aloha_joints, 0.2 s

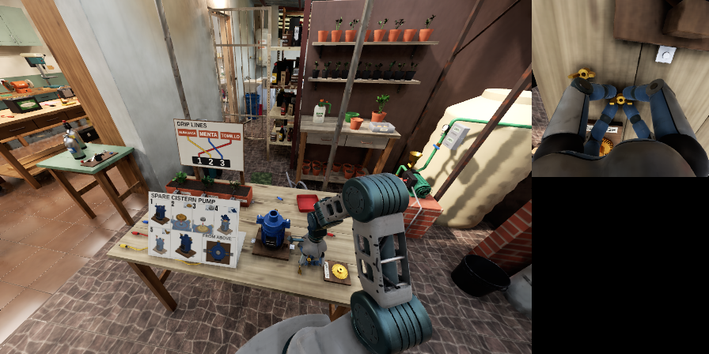R joints 87 -81 27 128 0 25 63, 372 -195 16, 0 1 -100, 37 -93 0, 23, tips 0 -22 155, 19 0 154, 0 20 154, -19 0 154. Torso joints 574. Base. Camera 23 134 783, 77 -27 -58, -33 -94 0
[1.517, -1.415, 0.475, 2.236, -0.006, 0.430, 1.093, 0.15, 0.000, -0.022, 0.155, 0.019, 0.000, 0.154, 0.000, 0.020, 0.154, -0.019, 0.000, 0.154, 0.574, 0.000, 0.000, 0.000]

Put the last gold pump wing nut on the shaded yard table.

[1.517, -1.415, 0.462, 2.237, -0.006, 0.442, 1.093, 0.09, 0.000, -0.019, 0.154, 0.014, 0.000, 0.152, 0.000, 0.015, 0.152, -0.014, 0.000, 0.152, 0.574, 0.000, 0.000, 0.000]
